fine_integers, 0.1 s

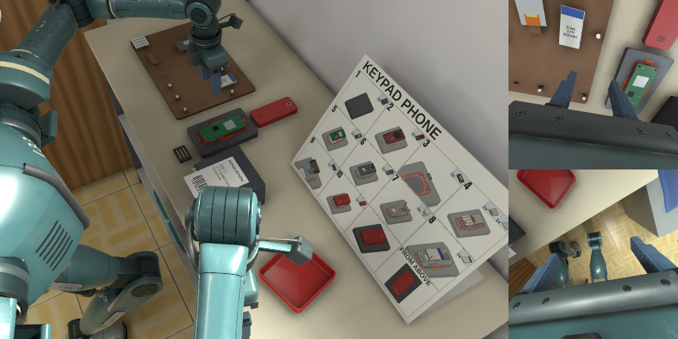R 374 -182 220, 0 0 -100, 0 -100 0, 110. L 426 406 80, 0 0 -100, 29 -96 0, 51. Base. Camera 348 -430 841, 13 58 -80, 98 -21 0
37428,-18237,21963,31411,1,1,11000,42571,40597,7998,-31071,-4531,-15,5069,0,0,0

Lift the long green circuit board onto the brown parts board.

37438,-18228,21963,31417,1,6,11000,42877,35421,7899,-31133,-4539,25,6070,0,1,0
